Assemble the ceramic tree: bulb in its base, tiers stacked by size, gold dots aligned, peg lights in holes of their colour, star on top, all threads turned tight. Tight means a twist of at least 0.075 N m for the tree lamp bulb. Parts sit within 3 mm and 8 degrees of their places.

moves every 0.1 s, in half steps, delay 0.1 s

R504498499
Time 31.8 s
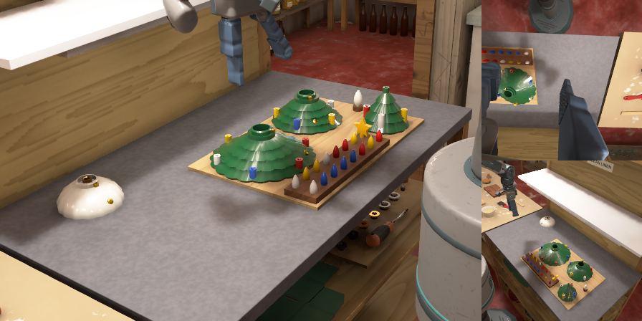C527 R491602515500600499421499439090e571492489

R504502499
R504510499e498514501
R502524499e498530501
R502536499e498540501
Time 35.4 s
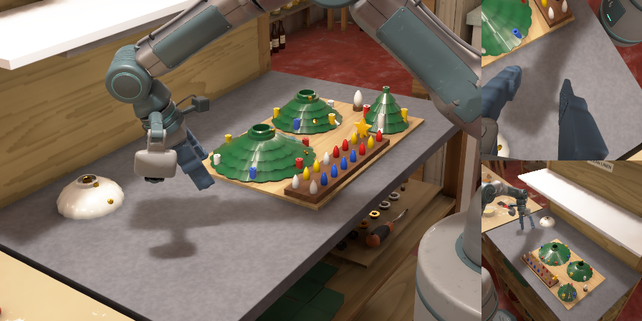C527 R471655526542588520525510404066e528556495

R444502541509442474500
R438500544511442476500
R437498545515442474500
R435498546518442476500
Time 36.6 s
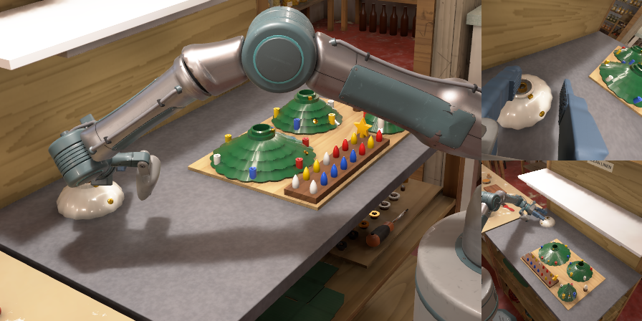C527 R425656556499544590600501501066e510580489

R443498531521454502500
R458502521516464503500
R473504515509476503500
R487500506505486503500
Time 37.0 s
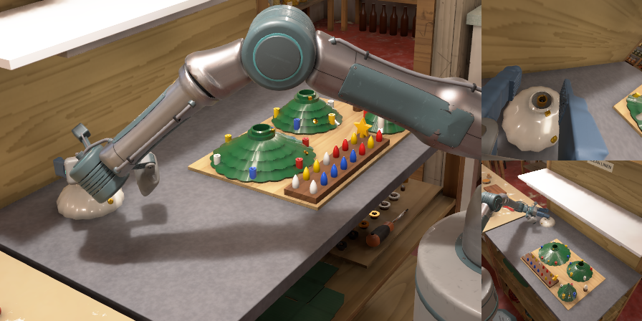C527 R416656561476533591597500526066e510581491

R496498501
R502496499501498502500
hold
hold
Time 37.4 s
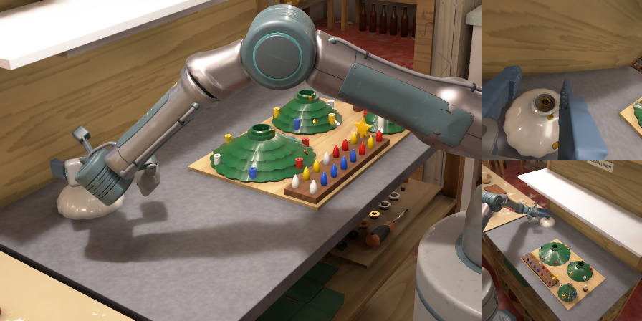C527 R414656562471531591595500530066e510581492

R504498501
hold
R506496500
R508494500
R506494500
hold
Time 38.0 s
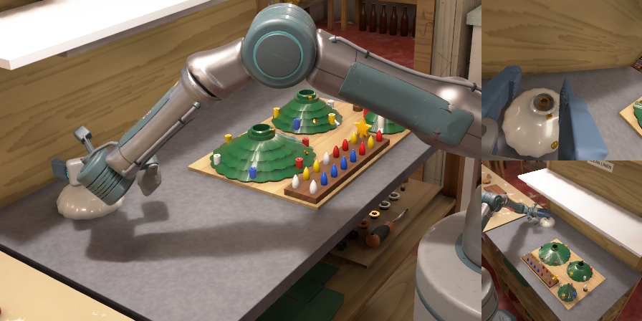C527 R415656562471531591595500530066e510580492

hold
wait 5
R504502501
R505510503
R506518505
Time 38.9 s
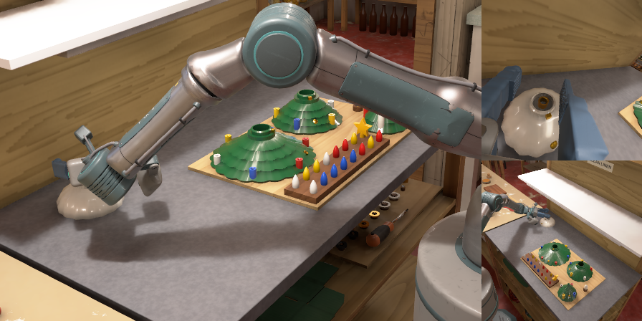C527 R415657562471531591595500530066e510580492

R503522503
R503522501
R499518498
R499508498
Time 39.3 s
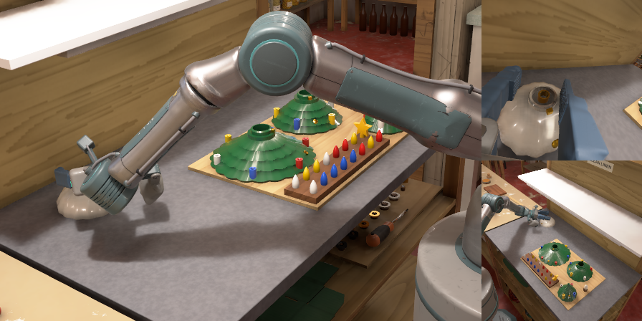C527 R415662563471531591595500530066e509583493

R499500498500500500460
R502498499500500500460
R502498499500500500460
R502498499498500501460
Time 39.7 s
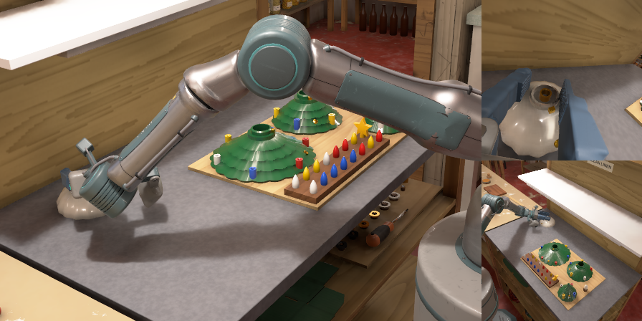C527 R415663563472531591595500530045e508585493

R502498499498500501490
R502498499500500500490
R502496499500500500490
R502488499
R504478499
R511472495
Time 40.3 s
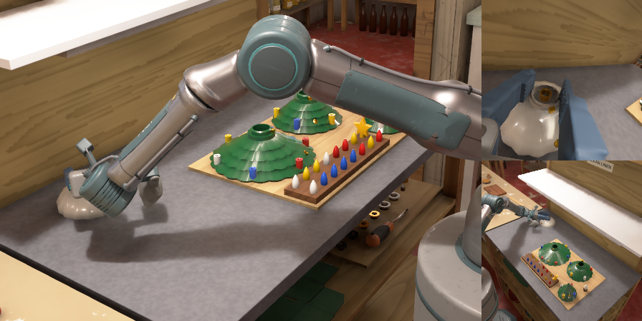C527 R415663563472531591595500530045e508585493

R524468484499502503500
R547468469499504503500
R567472454499506503500
R588478439499510503500
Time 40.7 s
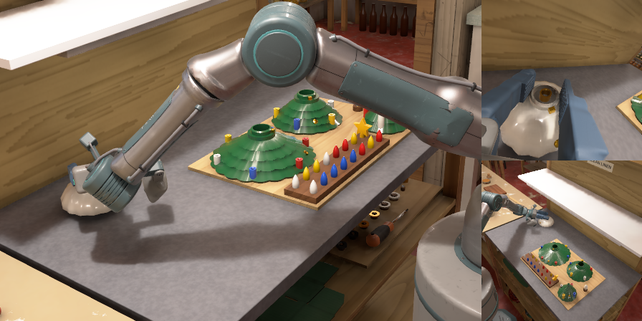C527 R421658558473532591596499529045e513574489

R602482432498512501500
R601484433498512501500
R588484441498510501500
R566488456499508503500
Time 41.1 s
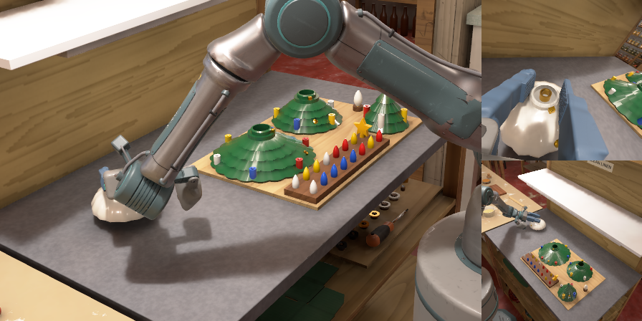C527 R439656545479533592597499523045e519565483

R547490470501508502500
R538494475
R542496474
R561498462501498502500
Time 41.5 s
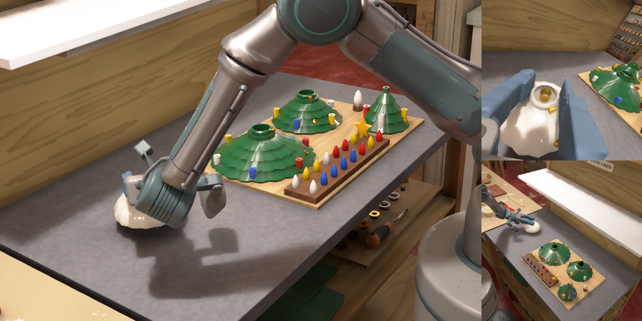C527 R451656537483533593598499519045e523559477

R582500447
R597502436501498502500
R605504434501500504500
R598506438
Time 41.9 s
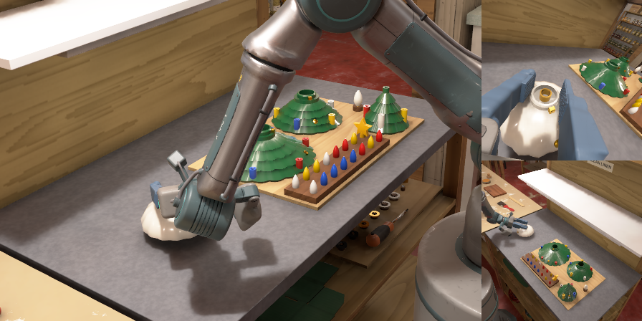C527 R466657526480532593598499521045e528554471

R584506446501500502500
R561506462
R541506477
R520510490
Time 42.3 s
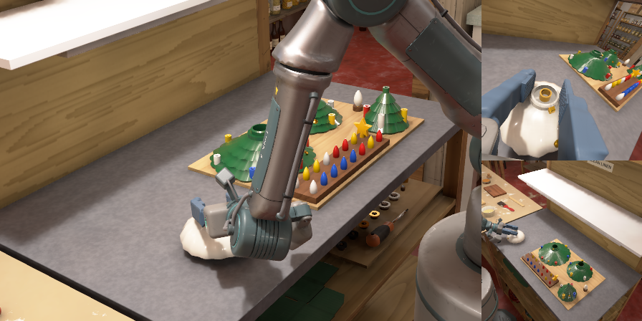C527 R484659514479531593597500523045e533551463

R508516498
R502516499
R504512499
R504504499
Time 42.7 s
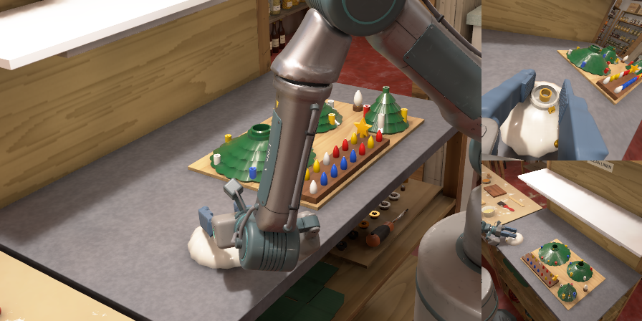C527 R486663513480531593598500522045e531554461

hold
hold
R502494499
hold
hold
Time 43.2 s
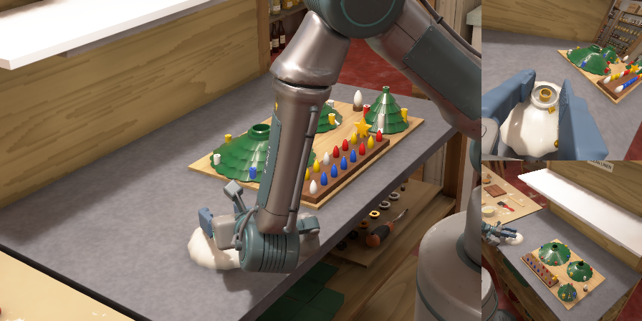C527 R486663513480531593598500522045e531554461

R504494499501500502500
R504498499500500500521
hold
hold
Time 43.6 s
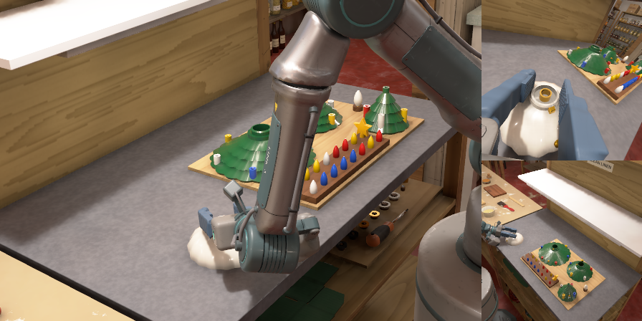C527 R486663513479531593598500522053e531554461

hold
hold
R504494501
R509490501500500500474
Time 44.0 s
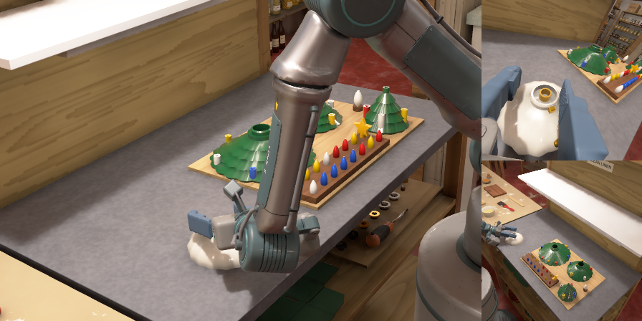C527 R486663513479531593598500522066e531554461

R509474501
R507456502
R516446518496502499500
R527450540489504499500
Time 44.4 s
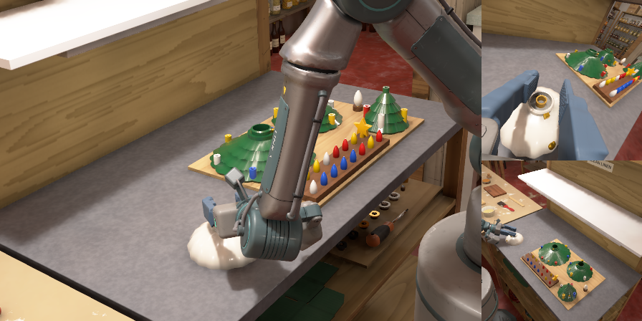C527 R488655515480532593598500521040e538547464

R541460565485506498500
R552470586480508496500
R560478598475508495500
R565486601474510496500
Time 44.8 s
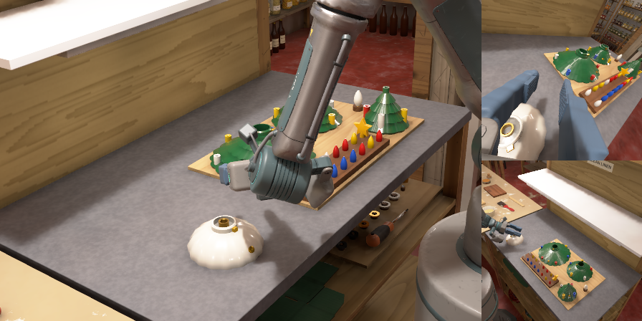C527 R498649533486546587599500516040e554536478

R565492601474510496500
R563494600474510498500
R563494600474510498500
R563494602474510498500
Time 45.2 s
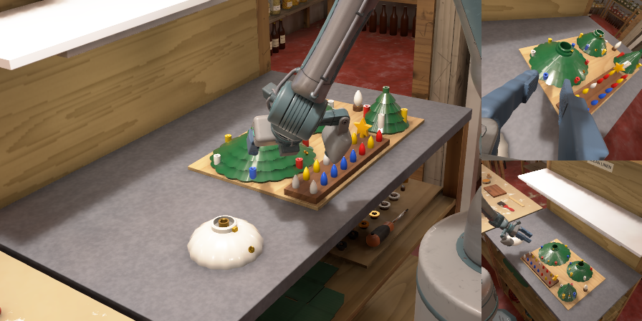C527 R511648556493563577600500509040e570529489

R563496602474510498500
R561498602474510498500
R561498602473510500500
R561498602473510500500
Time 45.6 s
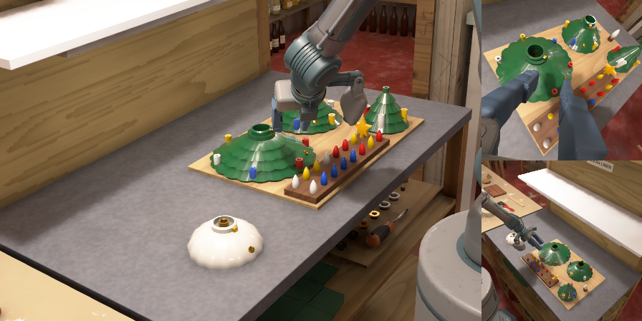C527 R525648578498578562600500502040e578528497

R562498604475510500500
R560500605475512500500
R560500605475512500500
R560502603475510500500
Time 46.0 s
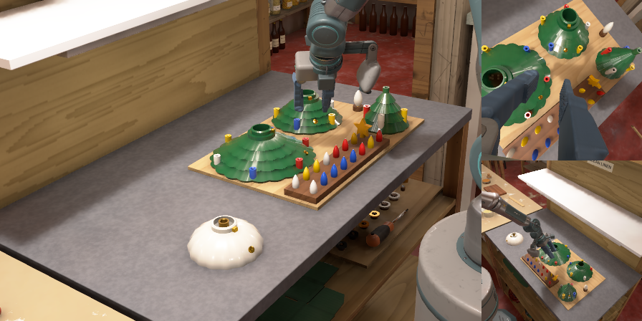C527 R537648598502588547600501495040e579530506

R561504602475510501500
R561504602475510501500
R561506602475510501500
R559508601475508501500
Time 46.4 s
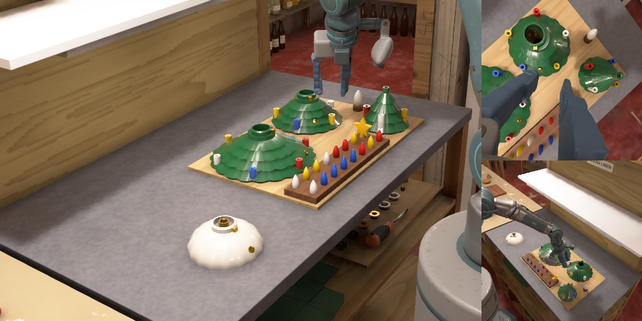C527 R552650624503597526599500487040e580540530

R559510601476508503500
R558514599476510503500
R553522588478510503500
R545530576482508503500
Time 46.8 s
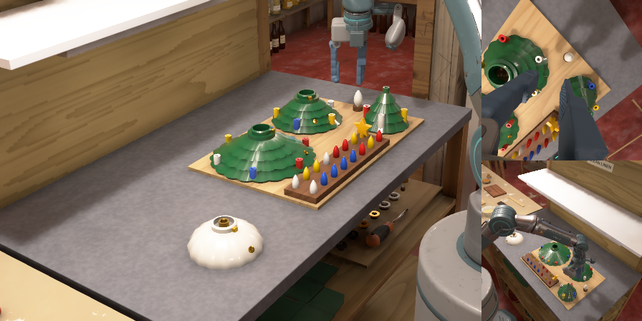C527 R563653643501600508598500482040e583552547

R531534553488506502500
R517534528
R505522509500502500500
R500508500
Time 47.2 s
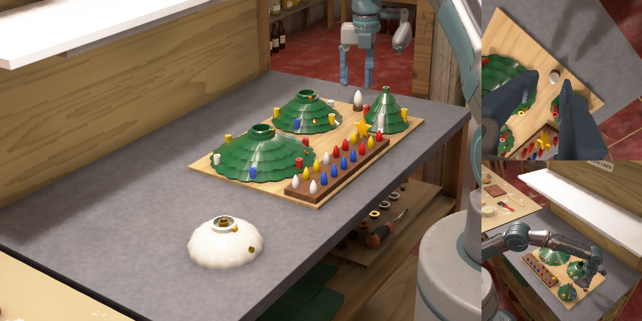C527 R569661653500600499598500478040e586570563

hold
hold
hold
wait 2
R498496494
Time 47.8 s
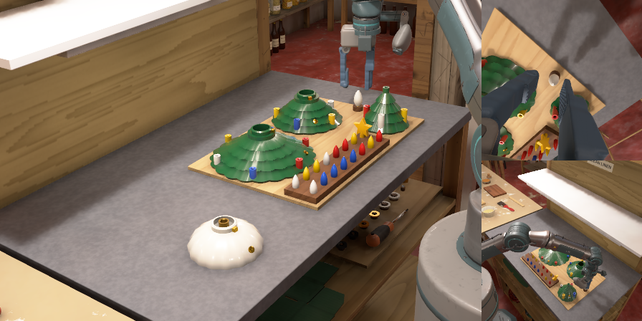C527 R569661654500600500598500478040e585570563

R496496493
hold
hold
hold
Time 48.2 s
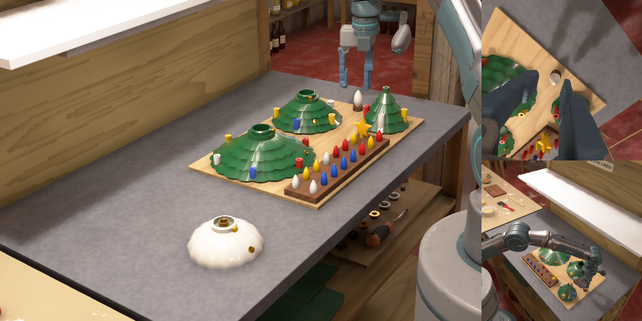C527 R569661653500600500598500478040e585570563

hold
R499496496
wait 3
R499504496
R499512496
R501522496
R501528496
